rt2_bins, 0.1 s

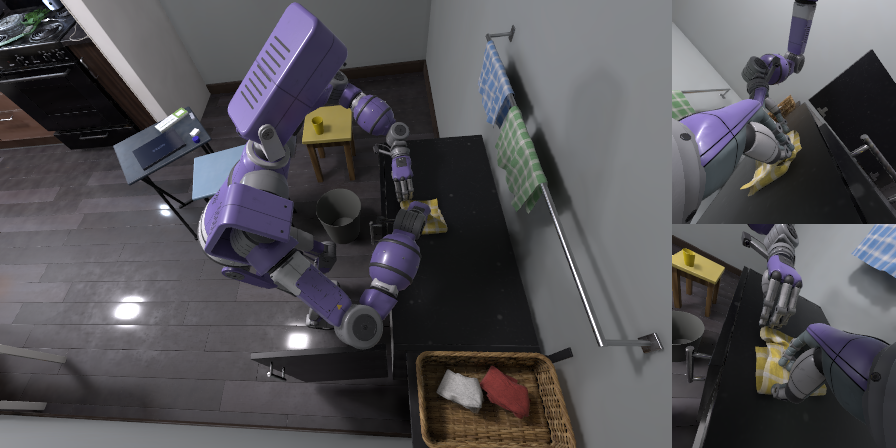R 450 8 833, 0 5 -100, 41 91 5, 30, tips 15 24 124, 21 70 125, 4 69 125, -12 69 122. L 422 115 836, 9 -56 -82, 0 83 -56, 0, tips 15 -45 124, 23 -50 126, 4 -46 125, -13 -47 122. Base. Camera 349 -537 1750, -14 52 -84, 99 3 -15

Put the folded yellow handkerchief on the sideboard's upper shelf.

0 128 128 125 128 128 128 174 128 128 128 128 128 128 128 128 128 128 128 128 128 128 128 128 128 128 255 128 128 128 128 128 128 128 128 128 128 128 128 128 128 128
